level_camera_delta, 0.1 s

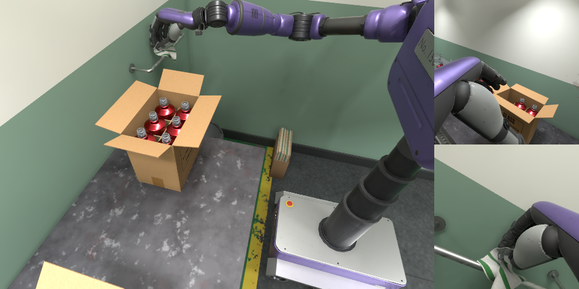R -281 531 1157, -55 83 9, -77 -54 35, 0, tips 27 78 216, 37 100 219, 7 94 218, -22 93 213, -48 96 191. L 68 384 -68, -69 56 46, 69 32 65, 168, tips 26 19 216, 37 -182 218, 7 -183 219, -22 -184 213, -49 -181 180. Camera 1610, 1 73 68, 100 -2 0

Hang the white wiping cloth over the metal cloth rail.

R498494500t500491500i500500499m500507500r500509500l500509500 L500500500500500500500
